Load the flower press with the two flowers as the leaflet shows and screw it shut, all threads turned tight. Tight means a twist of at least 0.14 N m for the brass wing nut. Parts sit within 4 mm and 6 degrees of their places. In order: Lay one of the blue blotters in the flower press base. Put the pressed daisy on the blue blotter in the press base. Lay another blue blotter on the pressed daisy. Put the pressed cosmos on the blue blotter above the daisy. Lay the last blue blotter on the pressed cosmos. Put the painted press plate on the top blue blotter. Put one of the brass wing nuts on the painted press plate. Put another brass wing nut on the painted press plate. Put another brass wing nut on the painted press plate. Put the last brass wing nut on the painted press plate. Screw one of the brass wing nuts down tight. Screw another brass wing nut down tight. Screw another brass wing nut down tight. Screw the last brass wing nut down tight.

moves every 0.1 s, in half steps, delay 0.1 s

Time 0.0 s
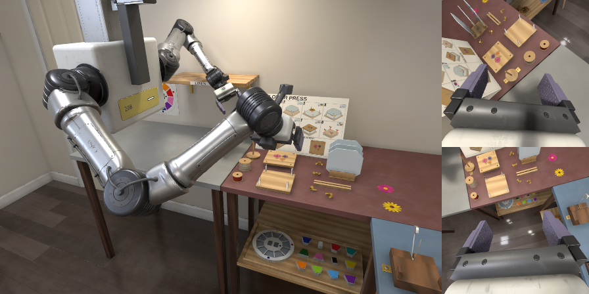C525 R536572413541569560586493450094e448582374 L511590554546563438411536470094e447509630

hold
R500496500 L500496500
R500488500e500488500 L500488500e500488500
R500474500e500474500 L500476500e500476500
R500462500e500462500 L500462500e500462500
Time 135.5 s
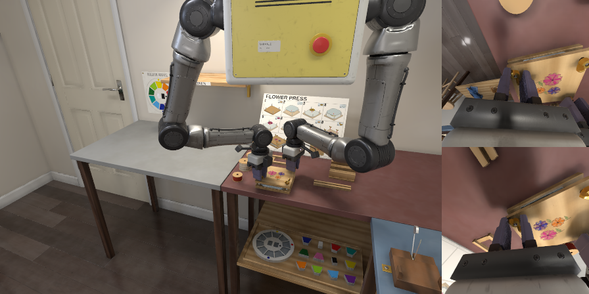C525 R569643498499600500418499442020e595588421 L532643483500600500586500551020e453581472

R500500500500618500500 L501500502500612500500
R500500500500620500500e419486489 L501500502499612498500
R500500500500594500500e460492497 L501500502499588498500
R501500502500550500500 L503498500500546500500
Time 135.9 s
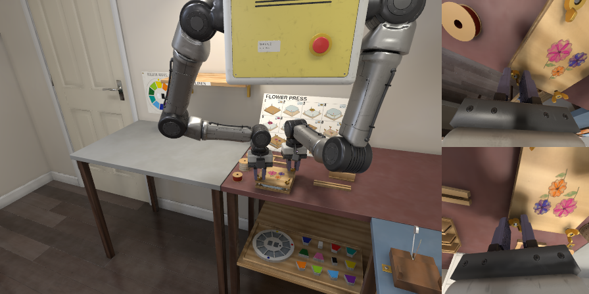C525 R569643498500600500402500521023e581586418 L532643484500600500597500475020e453576486

hold
R498500501500502500495
L502500499
hold
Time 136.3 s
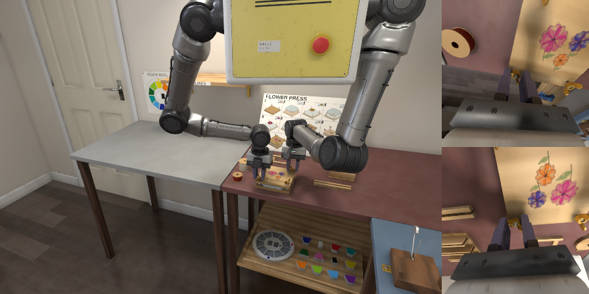C525 R569644498500600500406500533024e581586418 L532643484500600500593500464020e453576488

hold
hold
hold
L503492500499450498500
L503486500499400498500
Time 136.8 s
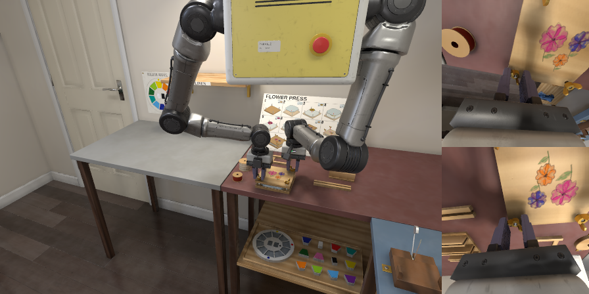C525 R569644498500600500406500533024e581586418 L532643484500600500597500475020e453577486

L500484497500374500500e492526414
L497488500501374502500e501526409
L500492500500374503500e508522408
L500498503500374500500e515520410
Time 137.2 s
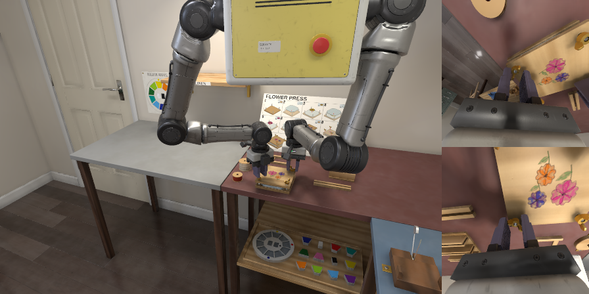C525 R569644498500600500405500533024e581586418 L532640483500600499580500560020e453582468

L500500500500374500500
L497500500501374502500
L500500500500374503500
L500500500500374500500
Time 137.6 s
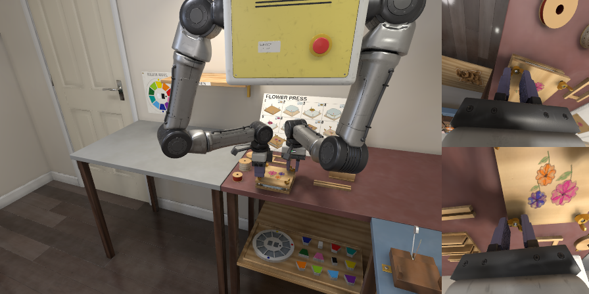C525 R569644498500600500405500533024e581586418 L532640484500600499503501600020e459585449

L500500500500374500500
L500500500501374502500
L500500500500374503500
L500502500500374500500
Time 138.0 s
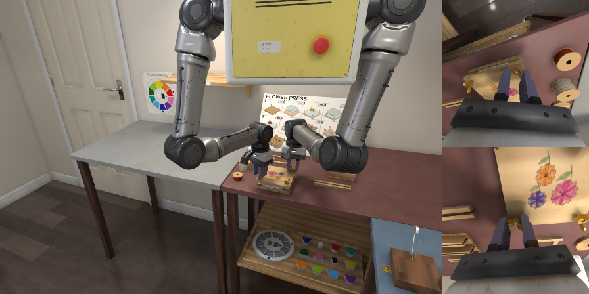C525 R569644498500600500405500533024e581586418 L532640483500600499424501565020e472585430

L500508503500374500500
L498516501501390502500
L500516500501470502500
L501510502501560502500
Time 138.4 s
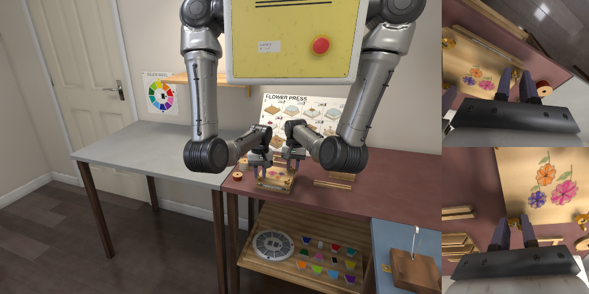C525 R569644498500600500405500532024e580586418 L533643483501600499400501505020e486582418

L497504505500612500500
L500502503499622498500
L500500500500620497500
L500500500502620499500
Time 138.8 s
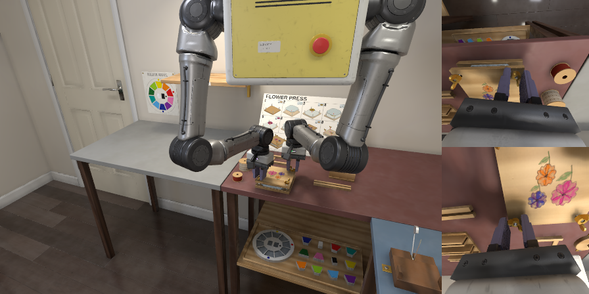C525 R569644498500600500405500532024e581586418 L532643484500600500435500576020e469585433

L500500500500620500500
L500500500500620500500
L500500500499620498500
L500500500499620498500
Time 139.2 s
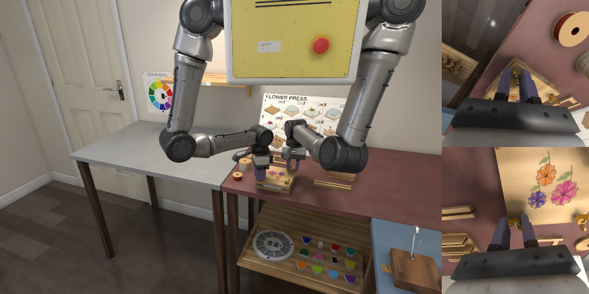C525 R569644498500600500405500532024e581586418 L532643484500600500515500599020e458585452

L500500500499618498500
L500500497500610500500
L499500498500572500500
L499500498500530500500
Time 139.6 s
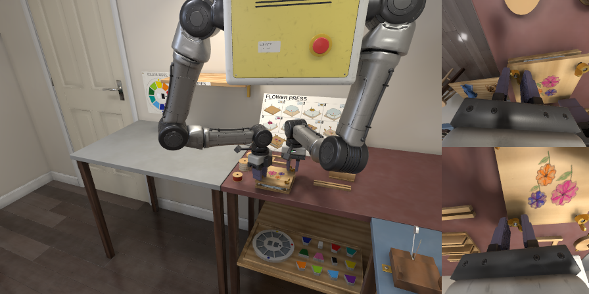C525 R569644498500600500405500532024e581586418 L532643484500600500576500565023e453582468

hold
hold
L500500497499512498500
L502500499499522498500
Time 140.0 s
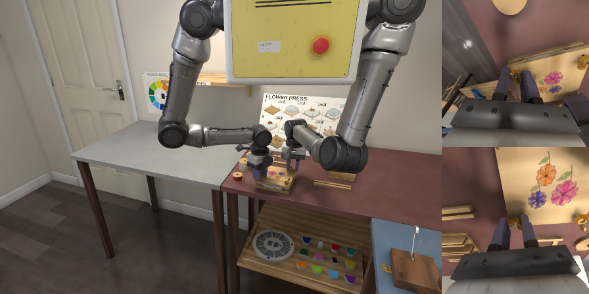C525 R569644498500600500405500532024e580586418 L532643484500600500579500561024e453582469

L500500500498518501505
L500500500
hold
hold
L502500499500502500500
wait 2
R500500503500454500510 L502500499500454500510e506508458
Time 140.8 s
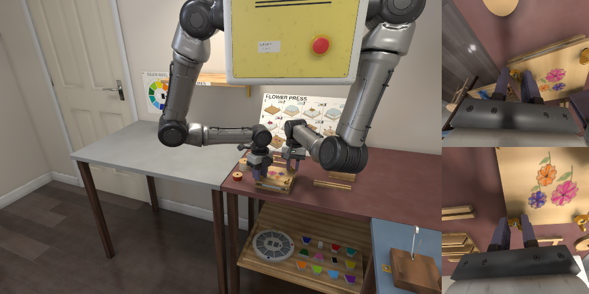C525 R569644498500600500405500532024e580586418 L532643484500600500583500555025e453581470

R500498503500410500504 L502498499500412500503
R503484500500410500500 L502484496500412500500
R500470494500444500500 L497468503500444500500
R490460482501494502500 L485450516500492500500
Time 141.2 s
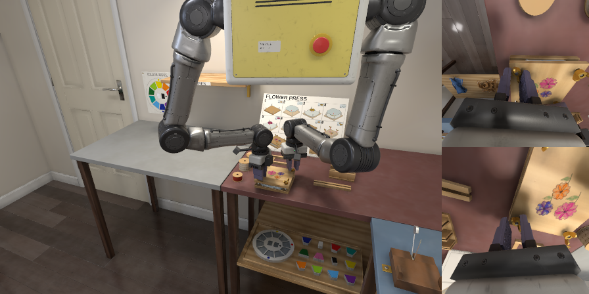C525 R569641498500600500401500483027e593588420 L533641483500600500548500588021e455583459

R483460465500538500492 L477442528500532500494
R475474450498568501500 L478444545501562502500
R471490440500580500500 L489454560500574500500
R473502436500582500500e437470430 L506472571500580500500
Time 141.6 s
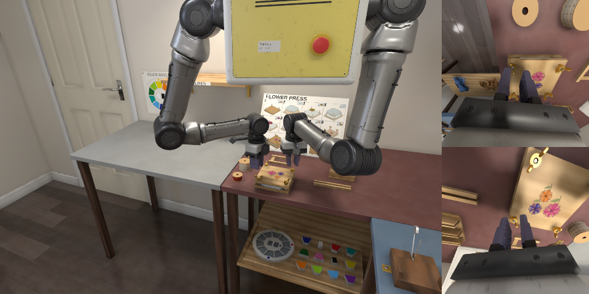C525 R565635490499600500401499512020e581584409 L529630490500600500568500573020e449579472

R472506434499582498500e460472436 L522490574500580500500
R473510439499578498500e487480445 L536512569500580500500
R475514444500572500500e502484453 L547526560500578500500
R483516459500556500500e502488466 L550540542500576500500
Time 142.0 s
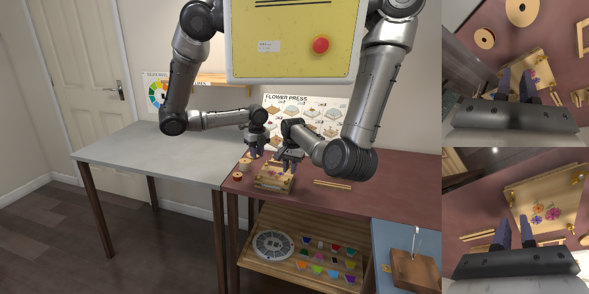C525 R560636477500600500422500563020e577580397 L533629505500600500597500525020e455576490

R489514472500538500500e501492480 L551544525499572498500
R495508488500520500500e501498492 L538538510499556498500
R498504494e503500497 L526528499502538499500
L513514497502520499500
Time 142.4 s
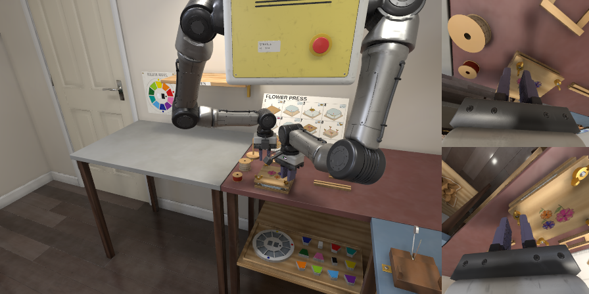C525 R558639472500600500440500580020e577579394 L542637509500600499598500480020e463575497

hold
L500500500
hold
hold
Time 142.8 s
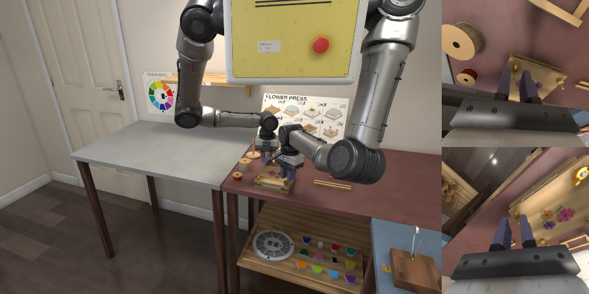C525 R558639472500600500440500580020e578579394 L543639509500600500597500474020e464575498

hold
R495502504500502500500 L498500504500504500500
R491504505 L498504507500508500500
R493512504500502500500 L498512507
R498518501500508500500e502502506 L500518503500508500500
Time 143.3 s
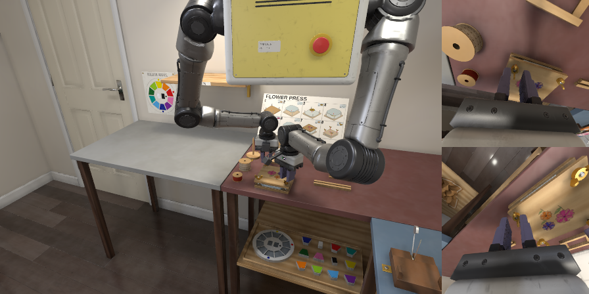C525 R557639473500600500440500580020e576579395 L543639510500600500596500471020e464575498

R502518499500542500500e505502503 L502518499500534500500
R502512499500578500500e501502502 L503512500500562500500
R500506500500598500500e497500500 L500504503500578500500
R500502500500588500500e497500500 L498500501500570500500
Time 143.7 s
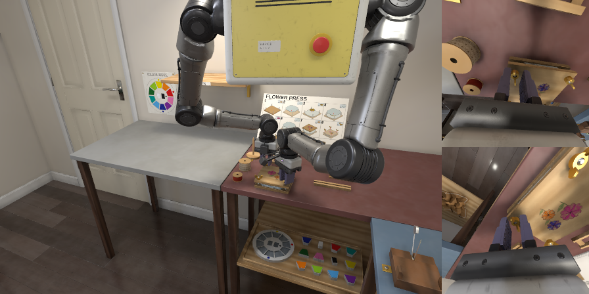C525 R557642473500600500473500596020e577579395 L543643510500600500583500445020e465572503

R500494500500516500500e534510505 L500492500500504500500
R498486501500434500500e560520511 L502486499500428500500
R503484500500386500500 L502486499500384500500
R500486500501376502500 L499488498500374500500e496536435
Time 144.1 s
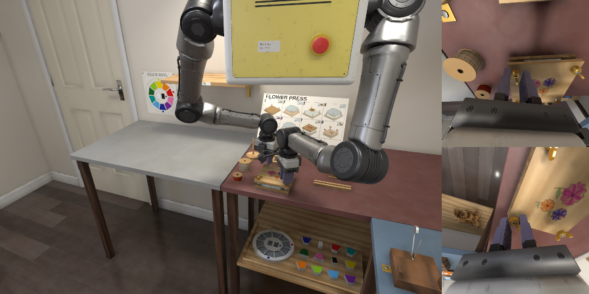C525 R557641473500600500468500595020e587582398 L543641510500600500590500455020e464574499

R500492500500374500500 L500492500500374500500e502536429
R500498500500374500500 L502496499500374500500e511536427
R500500500498374501500 L500500500500374503500
R501500502498374501500 L500502500500374503500
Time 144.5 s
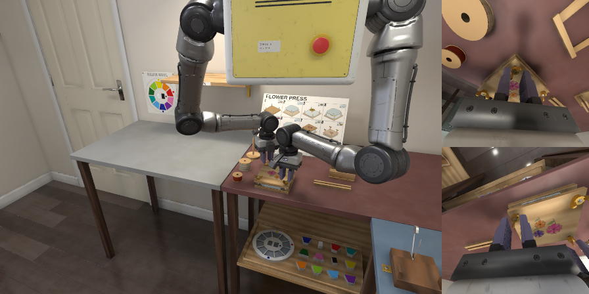C525 R557639473500600500406500535020e607587409 L543639510500600500591500542020e466581485

R500500500500374500500 L500502500500374500500
R500500500500374500500 L500500500500374500500
R500500500500374500500 L500500500501374502500
R501500502498374501500e565488587 L501500502501374502500e547520414
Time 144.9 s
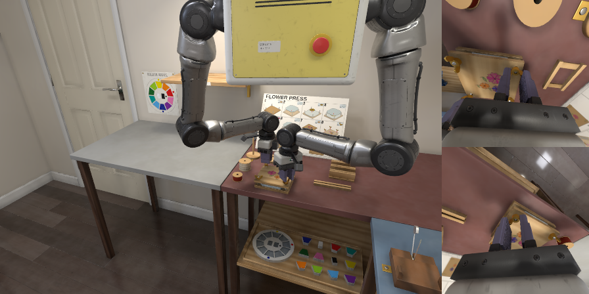C525 R557639473500600500415500448020e622587424 L543639510500600499524501597020e472587470

R500500500498374501500 L500500500501374502500
R500502500500374500500 L500502497500374500500
R498508501501374502500 L500508500500374500500
R500516500500384500500 L500516500500384500500
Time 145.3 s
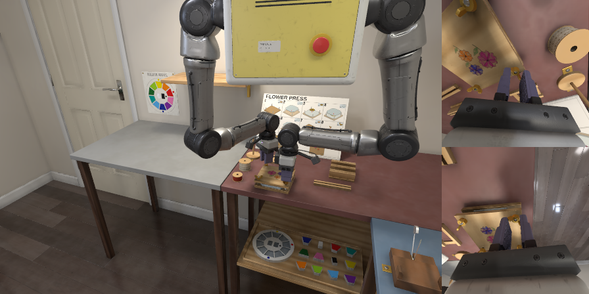C525 R557640473500600500488500401020e632583442 L543640510500600499439501579020e485589453

R500516500498464501500 L500516500501464502500
R498510501498558501500 L500510500501558502500
R496506498498614501500 L496506501501614502500
R497502500500626500500 L498502501500626500500
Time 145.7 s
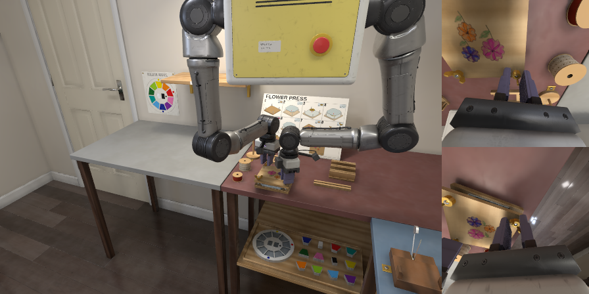C525 R557642473500600500493500400020e630584438 L543642510500600500434500575020e482589456

R500500500502628499500 L502500499499628498500
R501500502500628500500 L502500499499628498500
R500500500500626500500 L502500499499626498500
R500500500500626500500e435504429 L500500500500626500500
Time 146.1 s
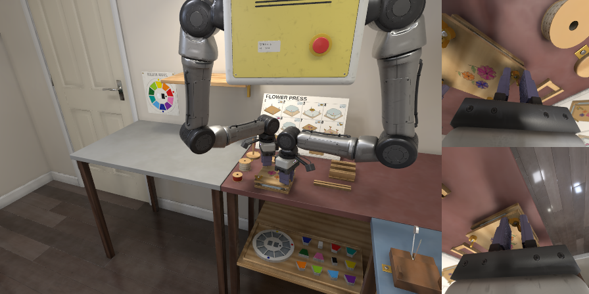C525 R557642473499600500417499444020e619587421 L543642510500600500518500598020e471586472

R500500500499626498500 L500500500500626500500
R500500500500626500500 L500500500499626498500
R500502500500626500500 L500500500499626498500e484472570
R500500500500626500500 L500500500500626500500
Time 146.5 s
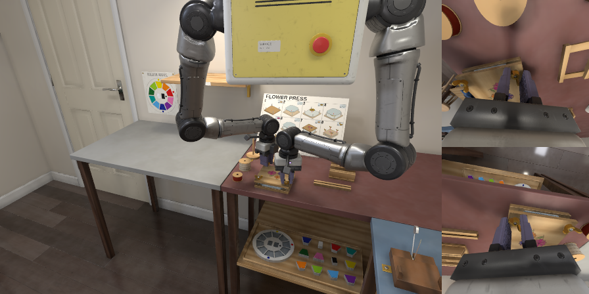C525 R557642473499600500404499529020e604586407 L543643510500600500588500547021e466580488

R500500500500626500500 L500500500500628500500
R500500500500626500500e397476458 L500500500500628500500
R500500500499626498500e408474471 L501500502499626498500
R500498500499616498500 L501498502499614498500
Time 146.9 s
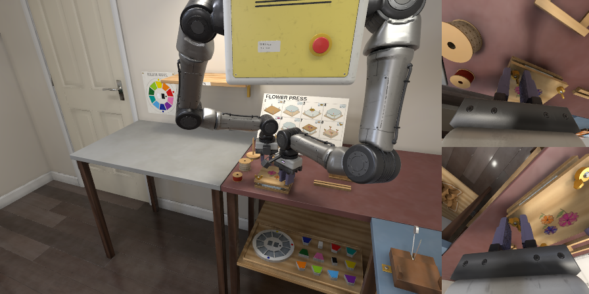C525 R557643473499600500463500593020e584581397 L543643510500600500592500460021e465573502

R498492501502538499500e475492493 L501492502500538500500
R498486501503448500500e539512506 L500486500500448500500
R503484500502390499500 L502484499500390500500
R498486501500374500500 L502486499500376500500e496536435
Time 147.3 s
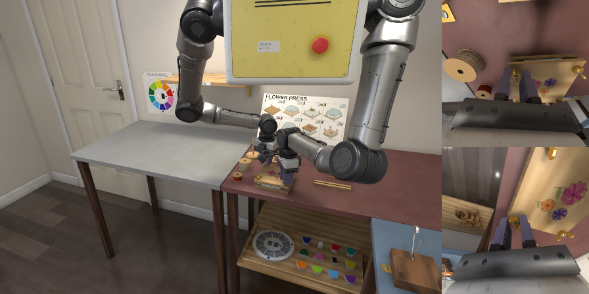C525 R557641473500600500471500596020e586582397 L543641510500600499588499453020e464574500

R498492501498372501500 L500492500501374502500e502538429
R501496502498372501500 L502498499501374502500e508536427
R500500500500372500500 L500500500500372500500
R500500500501374502500 L500502500500372500500
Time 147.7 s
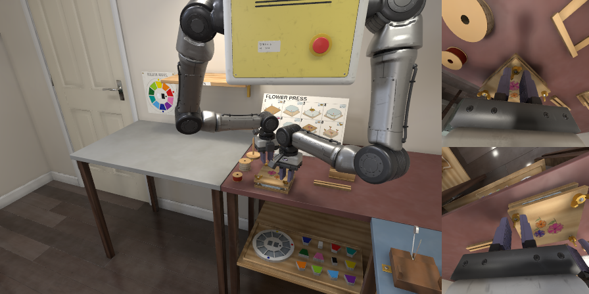C525 R557639473500600500407500536020e607586409 L543639510500600500592500540020e466581486

R500500500498374501500 L500500500500374500500
R501500502498374501500 L502500499501374502500
R501500502500374500500 L500500500501374502500
R499500498500374500500 L500500500498374501500e545522415
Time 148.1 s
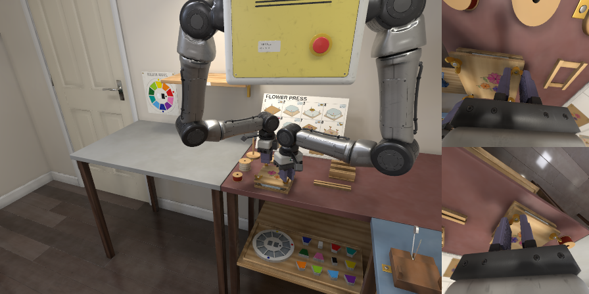C525 R557639473500600500413500450020e622586424 L543639510500600500526500597020e472586470

R500500500500374500500 L500500500500374500500
R498500501498374501500 L500502500500374500500
R500508500498374501500 L500508500501374502500
R500516500500378500500 L500516500500376503500
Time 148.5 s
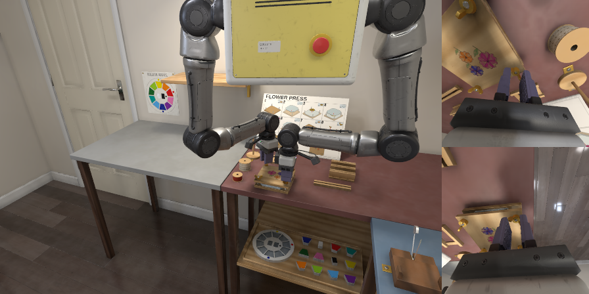C525 R557639473500600500485500401020e631583441 L543640510501600500440501580020e484589454

R501514502500414500500 L502514499500414500500
R500506500500462500500 L500506500500462500500
R497502500498492501500
hold
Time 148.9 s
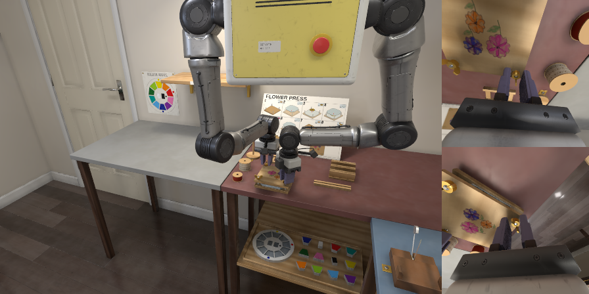C525 R557642473500600500535500406020e633581448 L543642510500600499409500541020e490589448

hold
R500502500500550500500 L501502502502550499500
R499504498500600500500e479518439 L501506502502600499500
R497504497500626500500 L497506500500626500500
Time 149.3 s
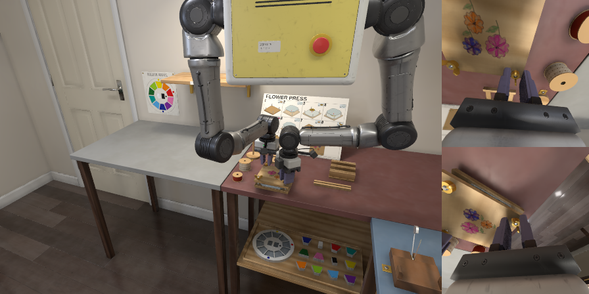C525 R557642473500600499513499401020e632583442 L543642510500600500420500560020e485589453

R498502501502626499500 L500502500500628500500
R501502502500628500500 L502500499500626500500
R501500502500628500500 L502500499500626500500
R501500502500626500500 L502500499499626498500
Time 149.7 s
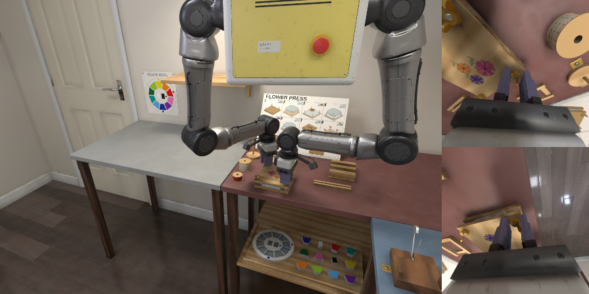C525 R557643473499600499430499428020e623587425 L543643510500600500498500600020e473587469

R500500500500626497500 L500500500499626498500
R500500500499626498500 L499500498499626498500
R500500500500626500500e421494434 L499500498500626500500
R500500500502626499500 L500500500500628500500e487470567
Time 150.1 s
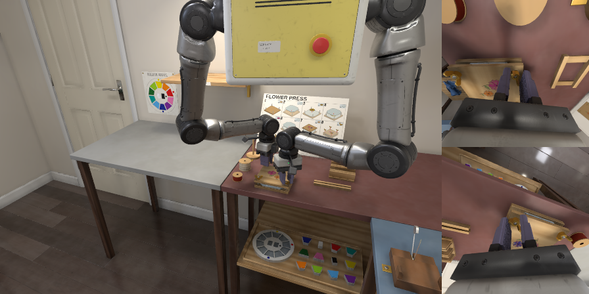C525 R557643473499600499400499510020e607587410 L543643510500600500577500564021e467581485

R500500500502626499500 L500500500500626500500
R499500498500626500500 L500500500500626500500
R500500500500626500500e397476458 L500500500500626500500
R500500500500626500500 L501500502499626498500
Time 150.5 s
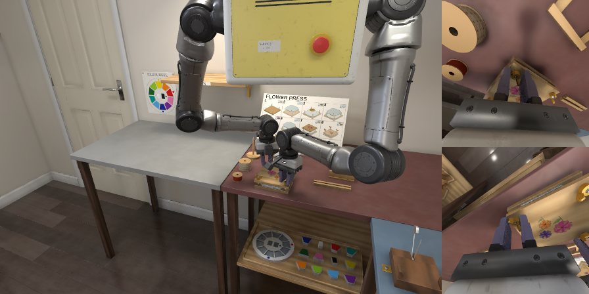C525 R557643473500600500445500584020e587583398 L543643510500600500598500480021e465575499

R500498500500610500500e419474480 L501498502499610498500
R497492500500526500500 L501492502500528500500
R500486503500434500500e568522515 L501484502500436500500
R501484502500384500500e606532530 L502484499500384500500
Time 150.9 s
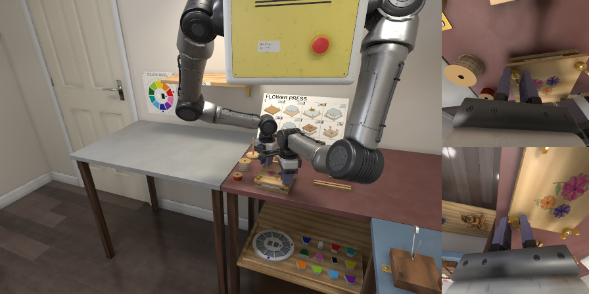C525 R557642473500600500487500599020e583581397 L543642510500600500579500439020e465572503

R501486502500372500500e612528540 L502488499500372500500
R498492501501372502500e607522550 L500492500501372502500
R500498500501372502500e602518559 L500498500498374501500
R502500499500372500500 L500500500500374500500
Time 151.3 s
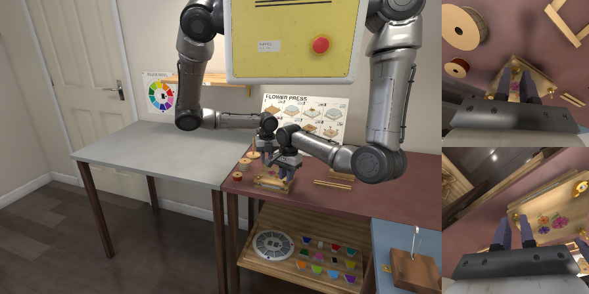C525 R557640473500600500415500553020e605586407 L543639510500600500597500523020e465579490

R500500500500374500500 L500502500501374502500e520534419
R500500500498374501500 L500500500501374502500
R500500500498374501500 L502502499500372500500
R500500500500374500500 L500500500500374500500
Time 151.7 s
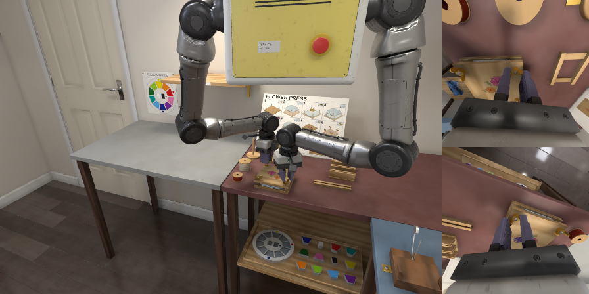C525 R557640473500600500406500466020e621587422 L543639510500600500543500590020e470585474

R498500501500374500500 L499500498500374500500
R500500500500374500500 L500500500501374502500
R500502500500374500500 L503502500500374503500
R500510500500374500500e538476589 L503510500500374500500
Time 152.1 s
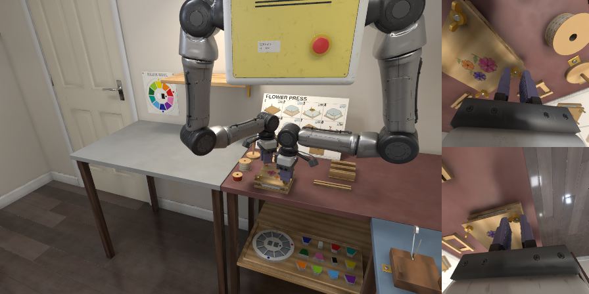C525 R557640473500600500468500405020e631584439 L543640510500600500456500590020e480589458

R500516500498390501500 L500516500500390500500
R501516502498474501500 L499516498500474500500
R497510500498564501500 L500510500501566502500
R496506498500616500500 L496506501501616502500
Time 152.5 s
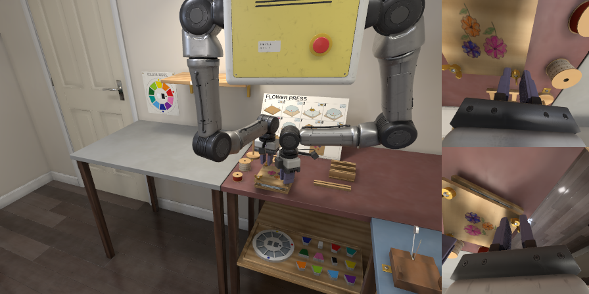C525 R557642473500600500512500401020e632582444 L543642510500600499421501561020e484589454

R497502500500626500500 L497502500500626500500
R503500500500628500500 L502500499499628498500
R501500502500628500500 L502500499499628498500
R501500502499626498500 L502500499499626498500
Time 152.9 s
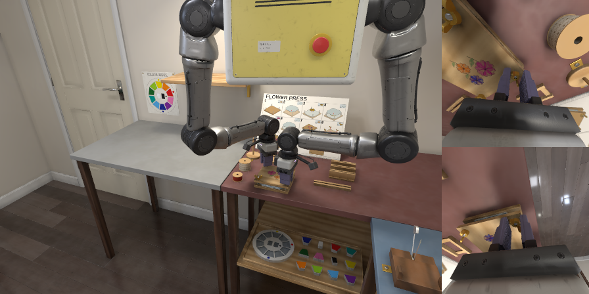C525 R557643473499600500431499428020e624586426 L543643510500600500498500600020e473586470

R501500502499626498500 L500500500499626498500e470478572
R500500500502626499500 L500500500500626500500
R502500499502626499500e424498431 L500500500500626500500
R502500499500626500500 L500500500500626500500
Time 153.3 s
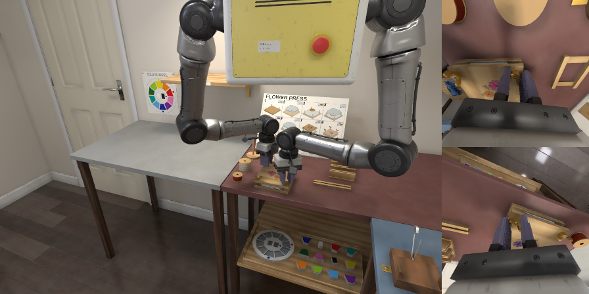C525 R557643473499600500400499509020e609587411 L543643510500600500577500564021e467581485

R501500502500626500500 L500500500499626498500
R499500498499626498500e401482448 L500498500499626498500
R499500498499626498500 L500498500500628500500
R500500500500626500500e403474465 L501498502500628500500
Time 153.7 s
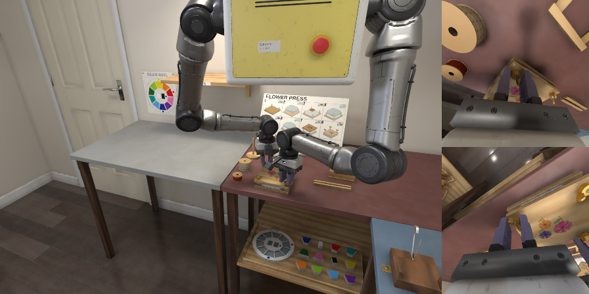C525 R557643473500600500445500584020e590583399 L543643510500600500598500480021e465574499

R499500498500618500500e412472476 L501500502500618500500
R500500500500576500500 L501500502500576500500
R498500501500530500500
hold
